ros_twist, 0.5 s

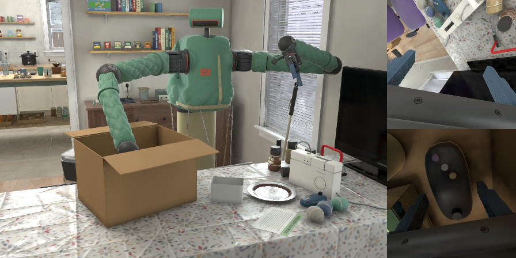R 874 -628 49, 1 0 -100, 95 30 1, 78. L 702 242 493, 57 0 -82, -59 69 -41, 110. Camera 2283 -823 709, -92 31 -25, 31 95 0

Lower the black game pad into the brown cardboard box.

right_twist: {linear: {x: -0.001, y: 0.001, z: 0.200}, angular: {x: 0.00, y: 0.00, z: 0.00}}
right_gripper: {position: 0.078}
left_twist: {linear: {x: 0.000, y: 0.000, z: 0.000}, angular: {x: 0.00, y: 0.00, z: 0.00}}
left_gripper: {position: 0.110}
